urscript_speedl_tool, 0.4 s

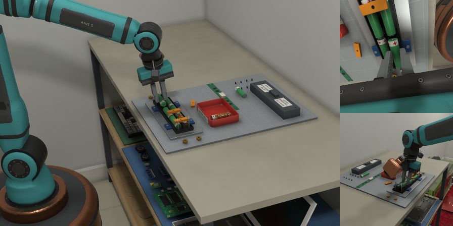R -90 839 1732, 9 99 7, -94 11 -31, 17. Camera 898, -3 46 89, 100 7 0

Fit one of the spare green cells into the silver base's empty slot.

speedl(in_tool([0.003, 0.000, 0.027, 0.01, 0.11, -0.01]), a=5)
rq_move(226)
